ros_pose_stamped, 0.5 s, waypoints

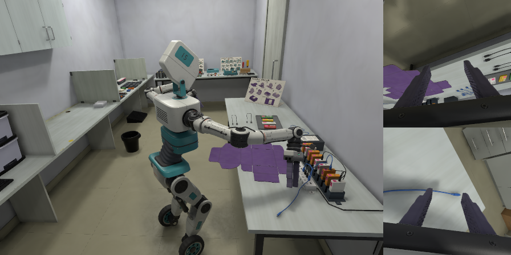R 286 -727 126, -38 -36 -85, -88 -14 45, 62. L 427 330 212, 33 -47 -82, 82 58 0, 70. Base. Camera -564 -1269 860, 45 80 -40, 86 -51 -6
right_pose: {position: {x: 0.2858, y: -0.7272, z: 0.1255}, orientation: {x: 0.755, y: -0.597, z: -0.037, w: 0.270}}
right_gripper: {position: 0.0617}
left_pose: {position: {x: 0.4270, y: 0.3302, z: 0.2122}, orientation: {x: 0.438, y: 0.846, z: -0.139, w: 0.270}}
left_gripper: {position: 0.0705}
base: {forward: 0.0000, left: 0.0000, turn_left: 0.000}

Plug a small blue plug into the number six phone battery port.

right_pose: {position: {x: 0.2373, y: -0.7375, z: 0.0956}, orientation: {x: 0.429, y: -0.842, z: -0.015, w: 0.327}}
left_pose: {position: {x: 0.4270, y: 0.3301, z: 0.2123}, orientation: {x: 0.438, y: 0.846, z: -0.139, w: 0.269}}
base: {forward: 0.0002, left: -0.0001, turn_left: 0.000}
